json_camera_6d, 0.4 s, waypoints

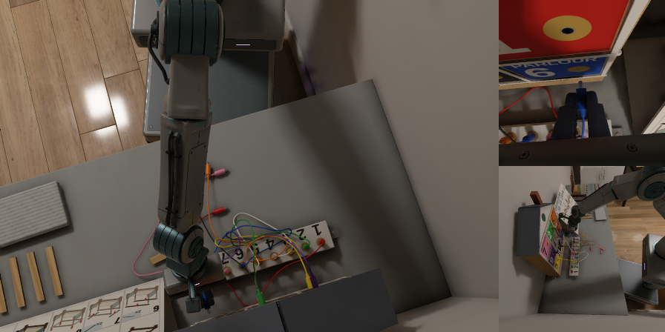R -89 270 1160, 15 65 75, -96 28 -5, 10. Camera 1309, -1 -21 -98
{"arm": {"position": [-0.089, 0.270, 1.160], "rotation": [0.244, 0.711, -0.660, -0.958, 0.280, -0.053], "gripper": 0.010}}

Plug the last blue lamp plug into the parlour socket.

{"arm": {"position": [-0.087, 0.274, 1.159], "rotation": [0.240, 0.715, -0.657, -0.960, 0.277, -0.050], "gripper": 0.000}}
